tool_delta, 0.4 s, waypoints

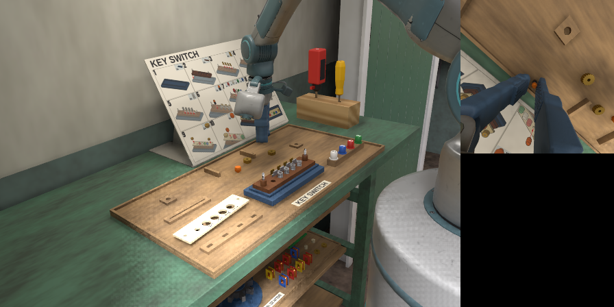R 66 418 1059, 1 100 0, -22 0 -97, 15. Camera 442, -2 40 92, 100 6 0

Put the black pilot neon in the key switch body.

R500501501500500500491
